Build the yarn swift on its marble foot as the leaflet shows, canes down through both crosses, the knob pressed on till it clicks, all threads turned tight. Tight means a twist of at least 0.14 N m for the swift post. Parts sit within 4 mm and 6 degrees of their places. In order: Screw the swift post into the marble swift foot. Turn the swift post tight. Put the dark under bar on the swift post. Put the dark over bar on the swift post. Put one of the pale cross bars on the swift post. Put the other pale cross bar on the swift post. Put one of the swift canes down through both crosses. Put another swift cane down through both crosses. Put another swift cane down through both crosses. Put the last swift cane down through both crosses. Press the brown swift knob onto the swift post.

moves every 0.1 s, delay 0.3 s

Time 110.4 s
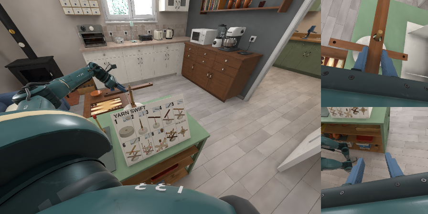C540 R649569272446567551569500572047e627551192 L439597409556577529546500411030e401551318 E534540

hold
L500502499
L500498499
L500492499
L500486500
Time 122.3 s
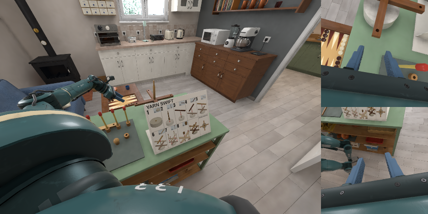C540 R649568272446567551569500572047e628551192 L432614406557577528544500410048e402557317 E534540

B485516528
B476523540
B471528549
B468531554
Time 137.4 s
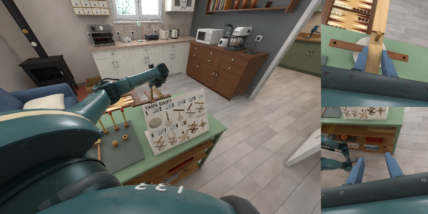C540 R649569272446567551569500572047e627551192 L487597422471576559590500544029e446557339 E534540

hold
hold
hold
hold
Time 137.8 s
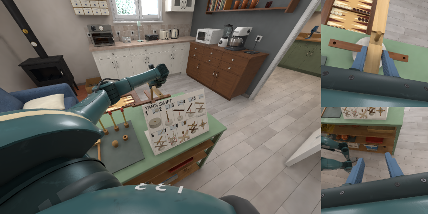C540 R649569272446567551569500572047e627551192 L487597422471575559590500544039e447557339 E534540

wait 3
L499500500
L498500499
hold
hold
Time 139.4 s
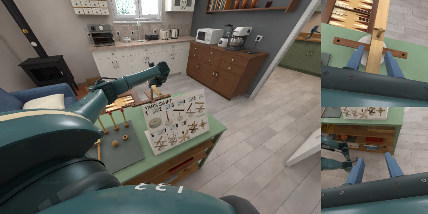C540 R649569272446567551569500572047e627551192 L487591416472575559590499544048e443556339 E534540

L472498493
L480502498
L489503500
hold
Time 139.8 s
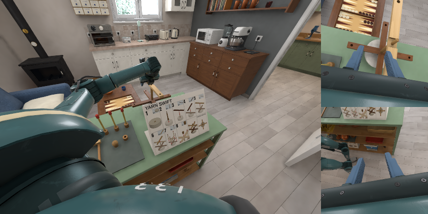C540 R649569272446567551569500572047e627551192 L474585411471575559590499544048e429553336 E534540

hold
hold
B498501504
B493504514
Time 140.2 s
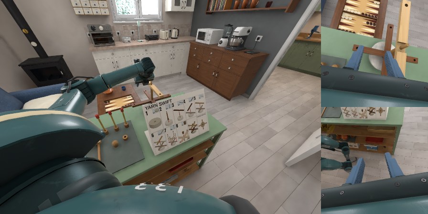C540 R649569272446567551569500572047e627551192 L469586410471575559590500544048e424553334 E534540

B485508528
B477511542
B470514555
B465516564
B462518571
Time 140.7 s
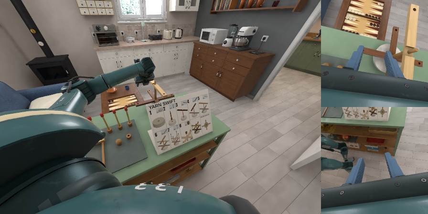C540 R649569272446567551569500572047e626551192 L468586410471575559590500544048e424553334 E534540

B461518573
B461518574
B463517570
L501499500 B466516564
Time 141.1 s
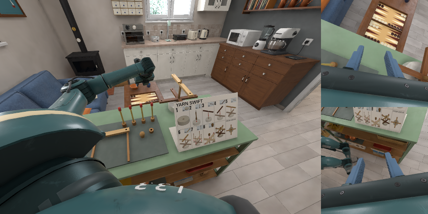C540 R649569272446567551569500572047e627551192 L469586410471575559590500544048e424553334 E534540

B471514554
B478511542
L501500500500500500500 B485507528
B493503513
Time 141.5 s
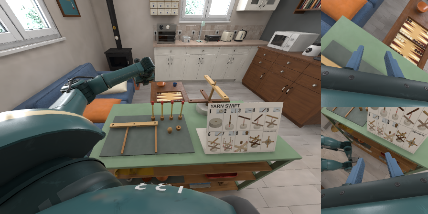C540 R649569272446567551569500573047e627551192 L469586410471575559590499544048e424553334 E534540

hold
hold
hold
hold
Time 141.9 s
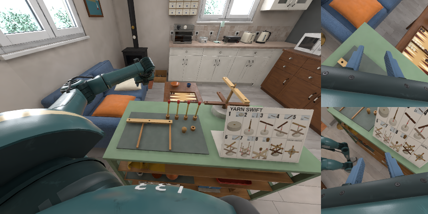C540 R649568272446567551569500572047e628551192 L469586411472575559590499544048e425553334 E534540

hold
hold
hold
hold
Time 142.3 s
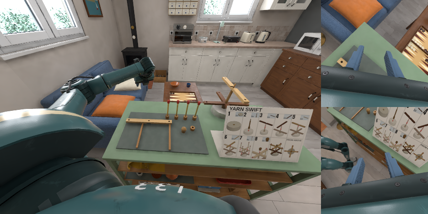C540 R649569272446567551569500572047e627551192 L469586411472575559590499544048e424553334 E534540

L500500501500503500500
L501500502500507500500
L501499504501512499500
L501499505501516499500
L501499505501518499500
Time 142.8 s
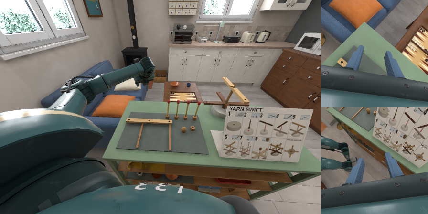C540 R649569272446567551569500572047e627551192 L469586411472575560590499543048e424553333 E534540

L501499505501519499500
L501499505501519499500
L501499505502519499500
L502499505502519499500
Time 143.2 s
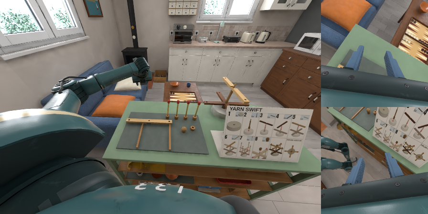C540 R649569272446567551569500572047e627551192 L469585412486575565597498522048e418552331 E534540

L502499504501519499500
L502499504501519499500
L502500503501519499500
L502501502501519499500
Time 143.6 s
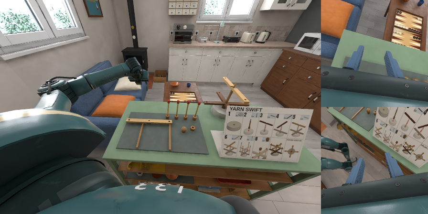C540 R649569272446567551569500572047e627551192 L470585414506574568600497494048e411550327 E534540

L502502501501519499500
L503504500501519499500
L503506499501519499500
L503508498502519499500
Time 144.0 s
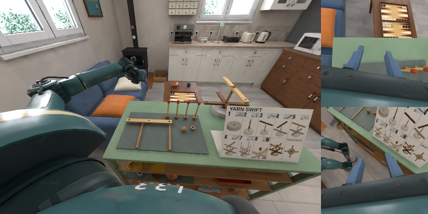C540 R649569272446567551569500572047e627551192 L471585416525573564594497467048e407549324 E534540

L503510496502519499500
L504513494501520500500
L505516493501520500500
L506521490502519499500
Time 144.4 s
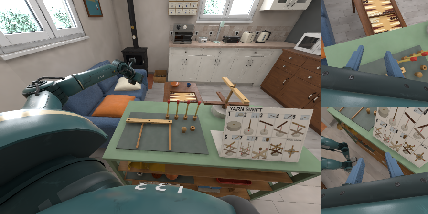C540 R649569272446567551569500572047e627551192 L472588415543571556582496442048e406549323 E534540

L506526487502519499500
L506530484501520499500
L506533481501520499500
L504534480502519499500
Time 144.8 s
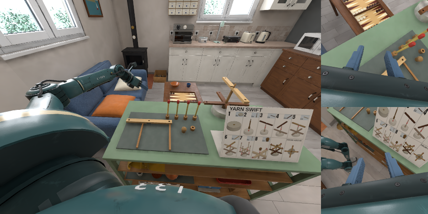C540 R649569272446567551569500572047e627551192 L473595412557570543562497422048e406552323 E534540

L502534478502519500500
L499534477502519500500
L496534475501519499500e505511500
L492534473501519499500
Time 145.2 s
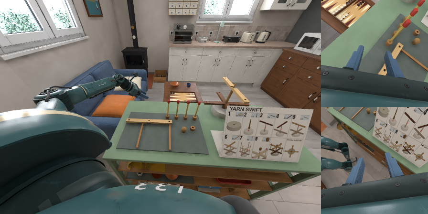C540 R649569272446567551569500572047e627551192 L476609404568569526538498407048e408557323 E534540

L491532474501518500500
L492526479501514500500
L495516486501509500500
L497508493
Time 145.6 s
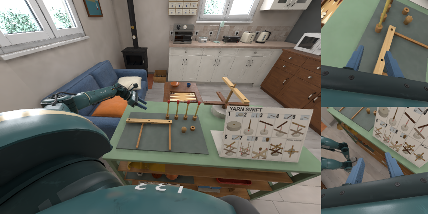C540 R649569272446567551569500572047e627551192 L474623394573568507511499401048e410563322 E534540

L499502498500502500500
hold
L500500500
L500501500
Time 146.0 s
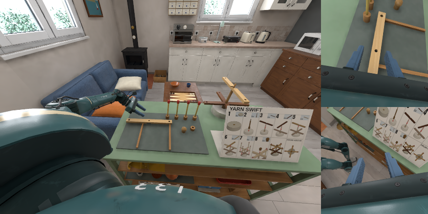C540 R649569272446567551569500572047e627551192 L471631387573568497496500400048e411566322 E534540

L499507498500499503500
L499515496500500506500
L498525494500500509500
L498531494500500510500
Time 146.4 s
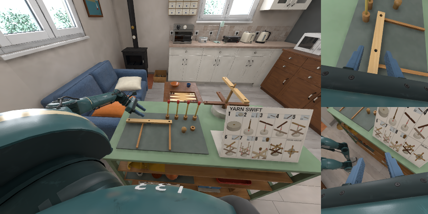C540 R649569272446567551569500572047e627551192 L471631387573568497495500400048e411566322 E534540

L499530495500500507500
L499525498
L499518499
L500511500
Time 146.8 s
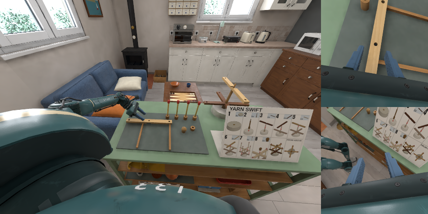C540 R649569272446567551569500572047e627551192 L471639385566575497495500400048e412568322 E534540

hold
L500501501
hold
hold
